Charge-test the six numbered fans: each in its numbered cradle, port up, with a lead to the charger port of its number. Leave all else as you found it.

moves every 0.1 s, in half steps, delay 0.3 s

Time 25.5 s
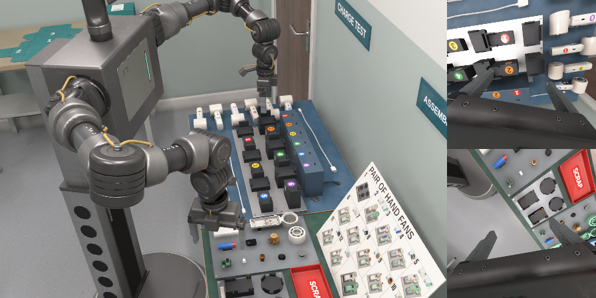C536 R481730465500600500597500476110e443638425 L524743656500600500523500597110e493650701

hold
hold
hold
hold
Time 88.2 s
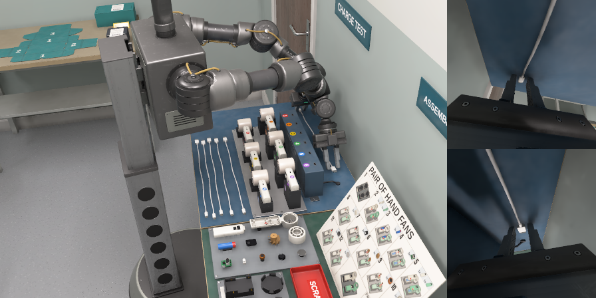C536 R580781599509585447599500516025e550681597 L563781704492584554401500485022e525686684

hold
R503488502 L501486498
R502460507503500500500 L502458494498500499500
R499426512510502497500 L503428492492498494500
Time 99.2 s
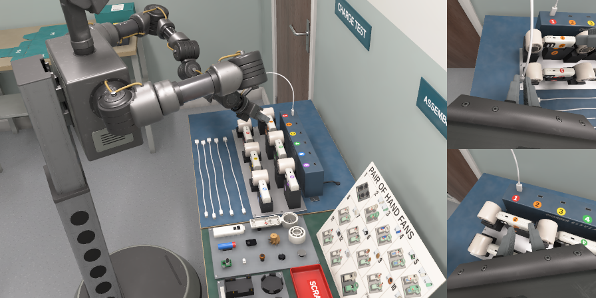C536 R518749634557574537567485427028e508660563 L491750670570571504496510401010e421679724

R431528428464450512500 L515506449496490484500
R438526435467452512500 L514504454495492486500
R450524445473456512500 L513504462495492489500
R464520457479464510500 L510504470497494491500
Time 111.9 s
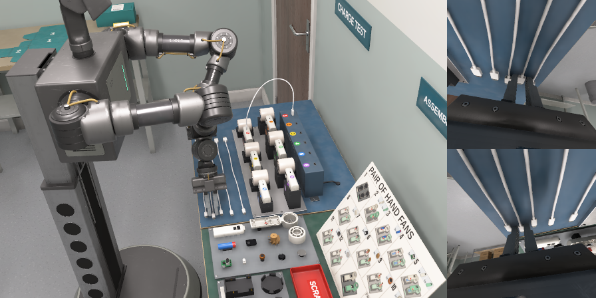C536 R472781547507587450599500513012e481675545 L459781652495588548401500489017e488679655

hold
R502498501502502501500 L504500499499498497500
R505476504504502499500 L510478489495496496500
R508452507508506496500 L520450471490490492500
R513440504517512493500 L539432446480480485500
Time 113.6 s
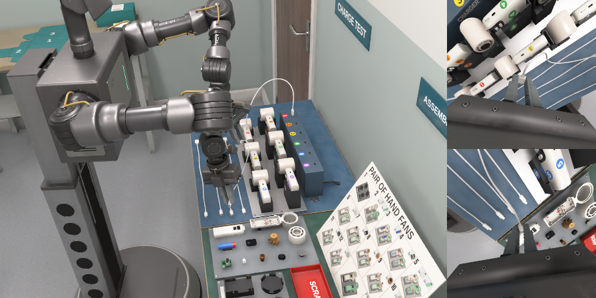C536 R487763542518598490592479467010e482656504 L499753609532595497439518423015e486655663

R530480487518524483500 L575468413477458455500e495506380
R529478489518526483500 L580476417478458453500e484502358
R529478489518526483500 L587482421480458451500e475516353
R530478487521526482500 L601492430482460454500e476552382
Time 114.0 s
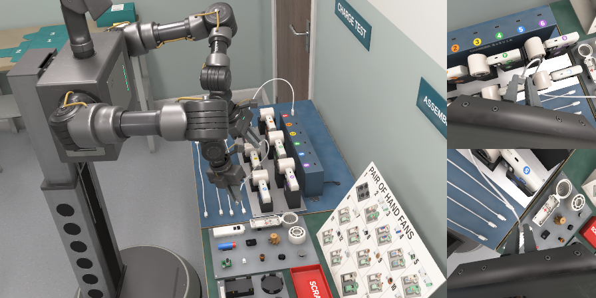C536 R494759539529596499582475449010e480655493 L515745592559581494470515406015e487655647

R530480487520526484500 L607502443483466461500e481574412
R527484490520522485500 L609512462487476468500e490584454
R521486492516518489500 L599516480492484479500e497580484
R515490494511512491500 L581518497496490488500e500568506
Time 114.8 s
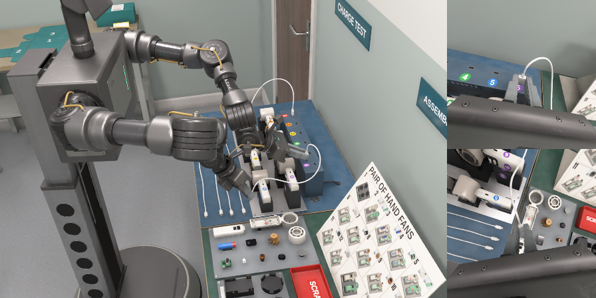C536 R503752535548588509558477422010e474656477 L552745573587549511513500401015e482674616

L512504502
hold
L500502500
hold
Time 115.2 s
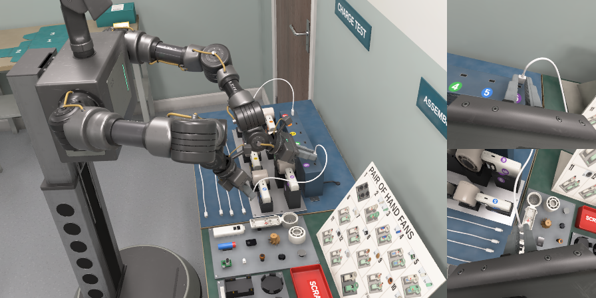C536 R504752535549586510556478420010e473656476 L558746574587548511513500401015e482678617

hold
hold
L497506501
L497510501e501516509
L497514501e504518512
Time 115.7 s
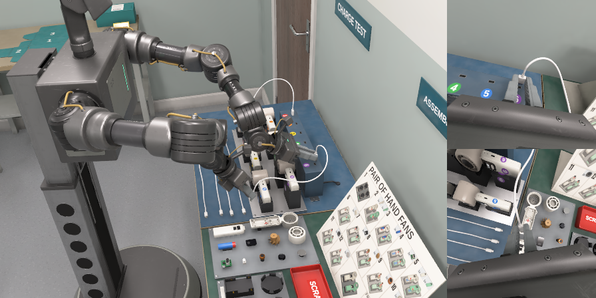C536 R504752534549586510556478420010e473656475 L559746574587548511513500401015e482678617

L499514502498500499500e501516509
L500512500e501508503
R500500500 L500512500e499510502
L500510500
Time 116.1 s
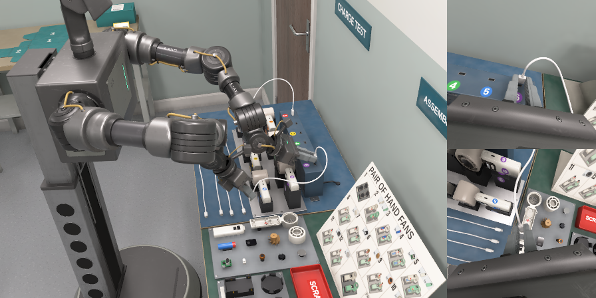C536 R504752535549586510556478420010e473656475 L558749574587548511513500401015e482681619

L500514500499500502500
L500518500501500504500
L500522500
L500526500
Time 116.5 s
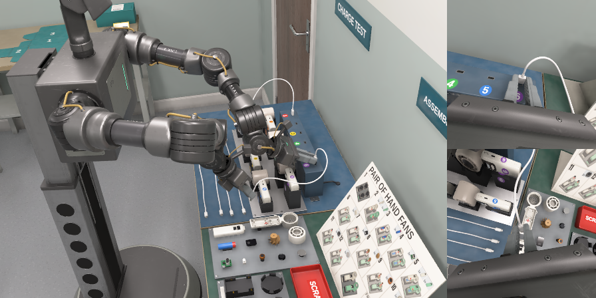C536 R504752534549586510556477420010e473656475 L558750574588547511513499401015e482683619

L500530500500502506500
L500530500
hold
hold
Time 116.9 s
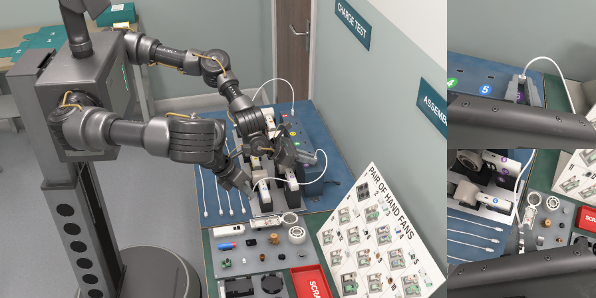C536 R504751535550586510556477420010e473657475 L558751574588546511513500401015e482684618

L500522500
hold
L500516500
L500504500
L500498500499500508513
hold
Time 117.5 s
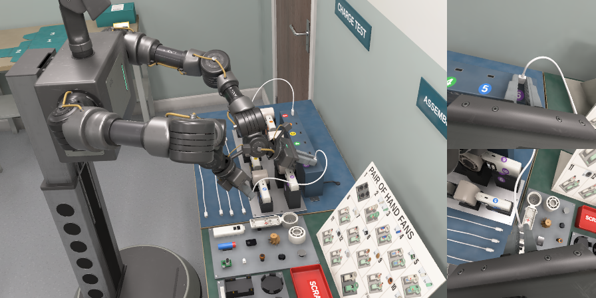C536 R504752535549586510556477420010e473657475 L558752574588546511512500401015e482684618

L500498500499500502500
hold
L489494501
L473486498
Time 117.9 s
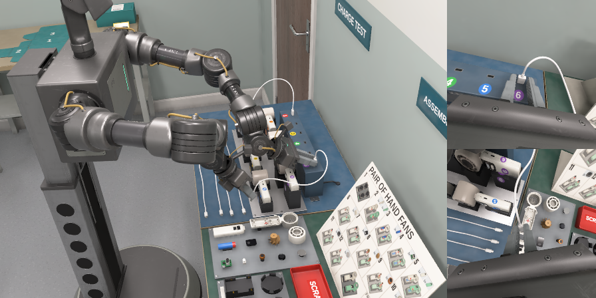C536 R504752534549587510556478420010e473656475 L558752574586549511512500401028e482683619

L449478494
L429474491499502502500
L408476486497508503500
L392478481496514507500e506498513
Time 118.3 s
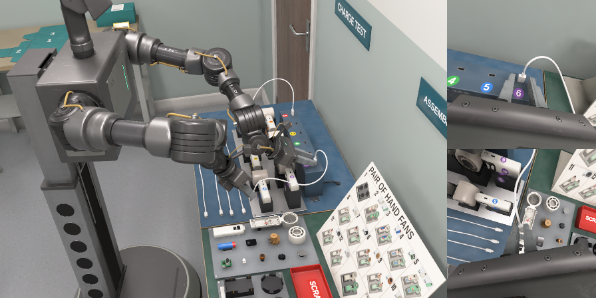C536 R504752534549586510556478420010e473656475 L556750573586549511512500401028e483682620

L391484479494528513500e510476527
L407496482492540518500e517456556
R504498506503504497500 L429512491492550525500e524460605
R510496514506506494500 L451524501492554529500e520478637
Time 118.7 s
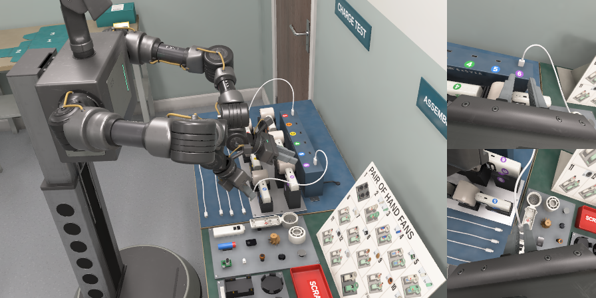C536 R504752534549587510556478420010e473657475 L536745570585552503505498400028e484680624

R518494523507508492500 L468528513494558530500e514480650
R523492527508510488500 L478530522497558528500
R526490530511514487500 L472532539501558528500
R529486535514516484500 L460534563510556528500
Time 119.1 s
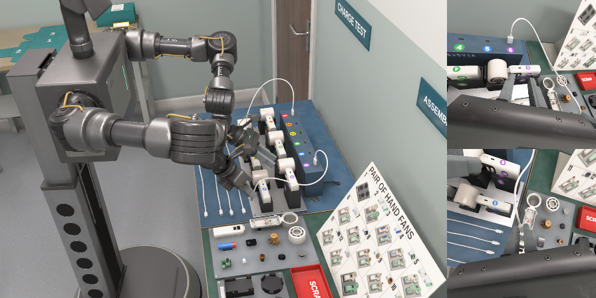C536 R505751536552585511553478418010e473657476 L523748569571565473473491404028e488674647

R532484536514516484500 L444530587519548525500
R532486538512516483500e517502544 L429524601528534518500
R531486533512514483500 L414518606532524511500
R527486532512514483500 L409510605534516507500e491450528
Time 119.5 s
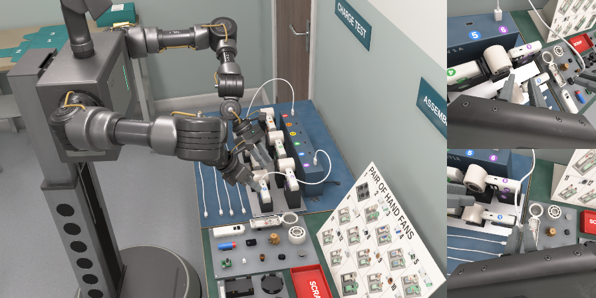C536 R510749541559580512544480413010e476658481 L518753576547576455445486418028e487672665

R526488530511512485500 L407508604534514507500
R528488530511512485500 L407506602534512507500
R530488531513512485500 L410510605532516511500
R530488535513512485500 L417514605529522516500
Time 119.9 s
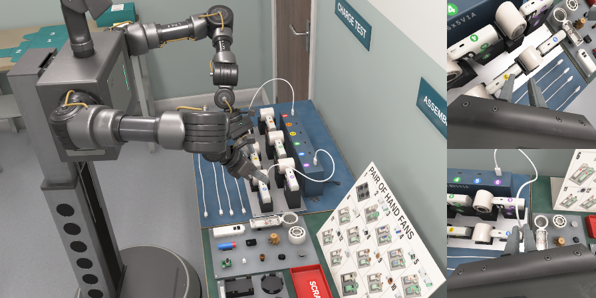C536 R517746549570570512532484406010e480660491 L500757599532589466430497428028e484663677

R531492533513512485500 L429516599525526521500
R530494531511510487500 L446520586519528525500e479492550
R525496525510508489500 L464520570513528525500e477502556
R520500517508506490500 L478518554507526523500e478514547
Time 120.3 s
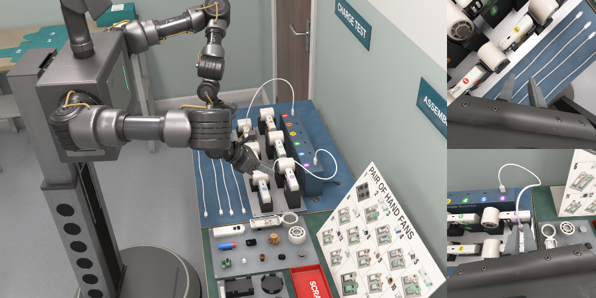C536 R523744556578562511522490403010e482663497 L483759619521596481422505438028e481659684

R515502513506504494500 L487514540504520518500e484512537
R510502509504502495500 L491512527504514514500e492508518
R509498505503502497500 L496506518503510509500
R507502504503502499500 L497506509502506507500
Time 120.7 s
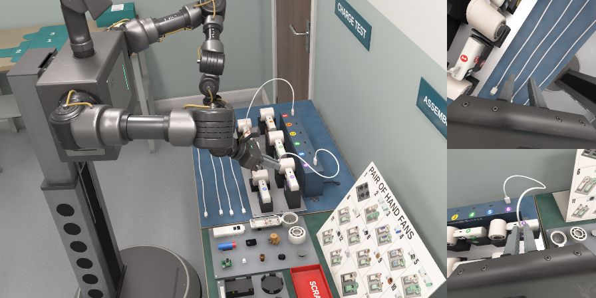C536 R528744560583555510516494401010e483667501 L476763632503599487411496454028e477660693

R514506509503502497500 L498502506
R525512514506504494500
R530516516506504494500
R527516513506502496500
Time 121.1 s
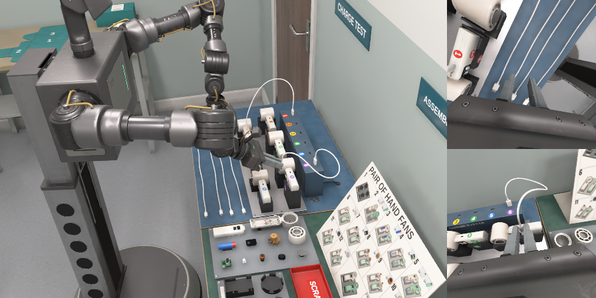C536 R530744562584554510515496401010e483667502 L475764635496599488409491459028e477660694

R521514507503500497500
R512510502
R508506501
hold
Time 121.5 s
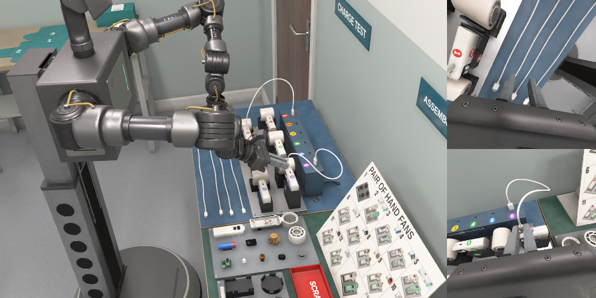C536 R535747564586550510512499401010e483669504 L475764636496599488409491459028e476660695

R502502501
hold
hold
R500500500
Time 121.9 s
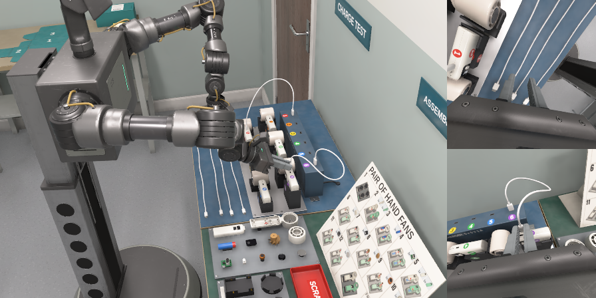C536 R537749565586550511512500401010e484669505 L475764636496599488409491459028e476660694

hold
R500502500
hold
hold
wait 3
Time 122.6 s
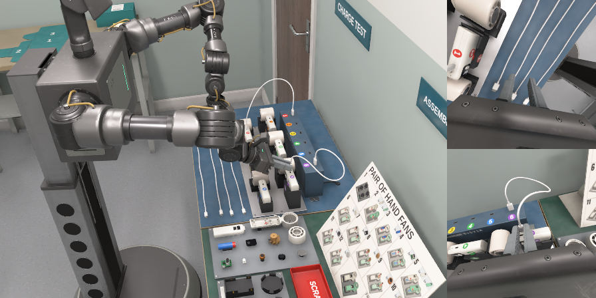C536 R537749565586550511513500401010e484669505 L475764636496599488409491459028e476660694

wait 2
R498504506
R499508510498502499500
R499512510
R499514504
R500514500
R500512500
R500510500
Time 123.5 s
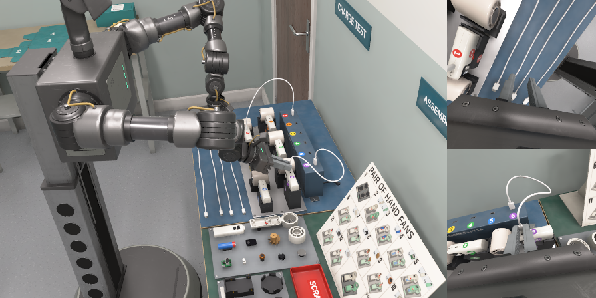C536 R537750566586550510512499401010e484672507 L475764636496599488409491459028e476660694

R498512499499500502500
R500518500
R500524500500498506500
R498530499e499502510
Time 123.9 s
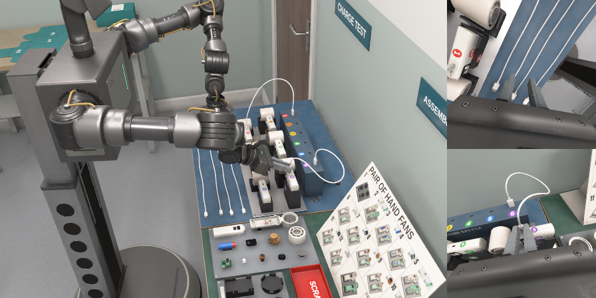C536 R537752566587549510511499401010e484673508 L475764636496599488409491459028e476660694

R500534500
R500534500497500508500
hold
hold
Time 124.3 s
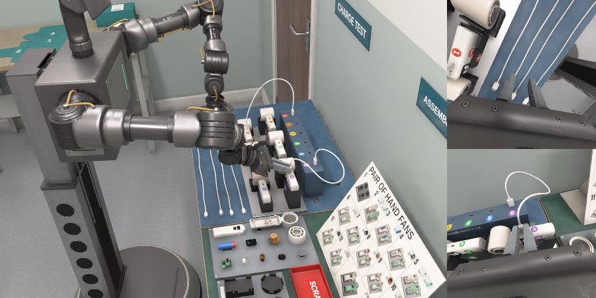C536 R537753566587548510512500401010e484672509 L475764636496599488409491459028e477661694

hold
R500514500
R500502500499498508513
R500500500
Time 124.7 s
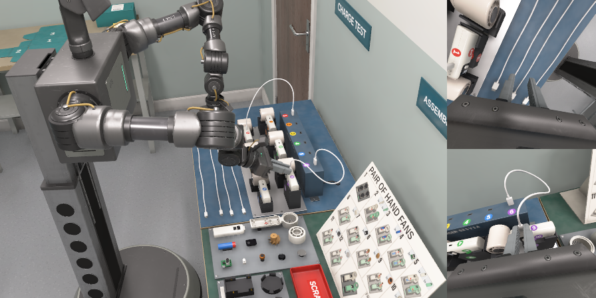C536 R537754566587548509511499401010e484673510 L474764636496599488409491459028e476661695

hold
hold
R496498499
R482488496
